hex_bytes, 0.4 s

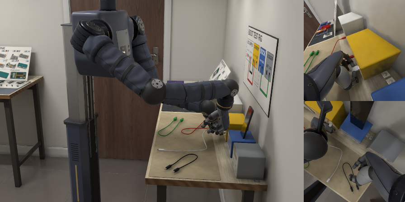R 240 532 1285, -70 66 27, 70 71 8, 10, tips 15 29 124, 15 65 125, 6 44 74, -10 40 66, -21 39 60. L 360 656 1518, 39 92 -2, -11 2 -99, 5, tips 15 -33 106, 18 -60 109, 7 -45 63, -10 -43 56, -22 -41 51. Base. Camera 685, 0 30 95, 100 -1 0

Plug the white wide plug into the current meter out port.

800800800800800800E3E800800800800800800800800800800800800800800800807802801800800800FFF800800800800800800800800800800800800800800800800800800
